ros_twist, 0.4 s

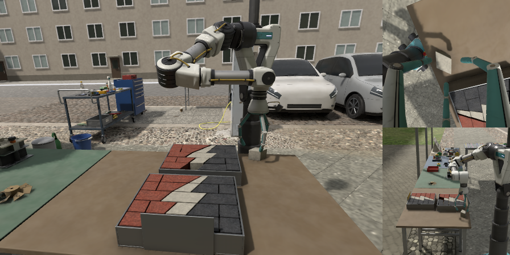R 286 -155 67, 0 0 -100, 34 -94 0, 87, tips 0 -50 200, 43 25 200, -43 25 200. Base. Camera 1026 -657 404, -92 26 -28, 28 96 -2

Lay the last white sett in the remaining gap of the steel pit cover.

twist: {linear: {x: 0.003, y: 0.000, z: -0.046}, angular: {x: 0.00, y: 0.00, z: 0.02}}
gripper: {position: 0.071}
thumb: {thumb_x: 0.000, thumb_y: 0.012, thumb_z: 0.000}
index: {index_x: -0.006, index_y: -0.006, index_z: 0.000}
middle: {middle_x: 0.009, middle_y: -0.007, middle_z: 0.000}
cmd_vel: {linear: {x: 0.000, y: 0.000}, angular: {z: 0.000}}
